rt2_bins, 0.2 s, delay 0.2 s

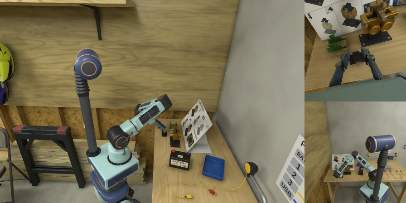R 543 138 910, 56 -51 -65, -68 -73 0, 46. Camera -343 -733 1781, 58 68 -44, 76 -64 2

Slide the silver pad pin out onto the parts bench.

0 118 110 155 128 129 129 191
